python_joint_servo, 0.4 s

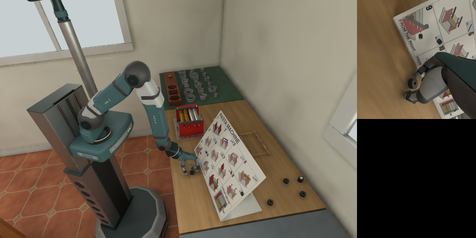R joints -10 45 132 -39 -34, 506 68 16, 22 -30 -93, 81 59 0, 26, tips 15 18 125, 15 75 126, 6 43 75. Torso joints 730. Base. Camera 695 -523 865, -29 73 -62, 95 31 -8
arm.servo_j([-0.166, 0.784, 2.307, -0.684, -0.593])
arm.gripper.move(0.026)
arm.move_thumb(0.015, 0.018, 0.125)
arm.move_index(0.015, 0.075, 0.126)
arm.move_middle(0.006, 0.043, 0.075)
torso.move(0.730)
base.move(0.000, 0.000, 0.000)

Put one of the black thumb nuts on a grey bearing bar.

arm.gripper.move(0.015)
arm.move_thumb(0.016, 0.026, 0.125)
arm.move_index(0.015, 0.066, 0.126)
arm.move_middle(0.006, 0.044, 0.075)
